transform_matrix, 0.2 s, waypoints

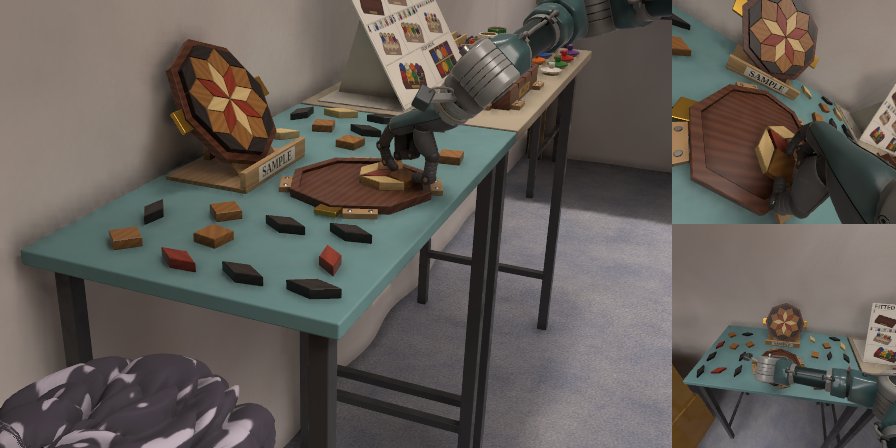R 565 -65 17, 10 -2 -99, 91 -41 10, 20, tips 17 22 107, 17 70 108, 7 45 62, -11 43 56, -22 41 51. Base. Camera 157 1147 479, 36 -85 -39, -92 -40 1
matrix: 0.407 0.907 0.105 0.565 0.913 -0.407 -0.022 -0.065 0.023 0.104 -0.994 0.017; gripper: 0.020; thumb: 0.017 0.022 0.107; index: 0.017 0.070 0.108; middle: 0.007 0.045 0.062; ring: -0.011 0.043 0.056; little: -0.022 0.041 0.051
base: 0.000 0.000 0.000

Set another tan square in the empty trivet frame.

matrix: 0.407 0.907 0.105 0.564 0.913 -0.407 -0.022 -0.064 0.023 0.104 -0.994 0.022; gripper: 0.022; thumb: 0.017 0.020 0.107; ring: -0.010 0.042 0.056
